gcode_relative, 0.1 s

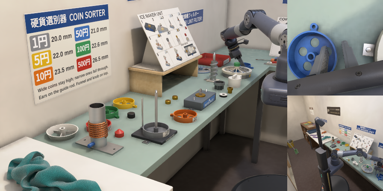R 370 -557 22, -47 -12 -87, -25 97 0, 28. Base. Camera 2 1655 586, 41 -85 -33, -90 -43 -1

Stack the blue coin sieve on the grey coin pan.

G91 G1 X0.0 Y0.0 Z0.0 A0.0 B0.0 C0.0 S0.4
